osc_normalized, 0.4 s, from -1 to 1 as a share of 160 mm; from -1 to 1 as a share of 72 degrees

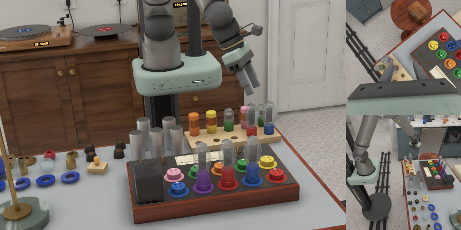R 537 198 200, 24 35 -90, 83 -56 0, 53. Base. Camera 1767 -186 675, -91 11 -39, 15 99 -7

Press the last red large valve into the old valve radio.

[-0.254, 0.079, -0.228, 0.000, 0.000, 0.000, 0.03, 0.000, 0.000, 0.000]
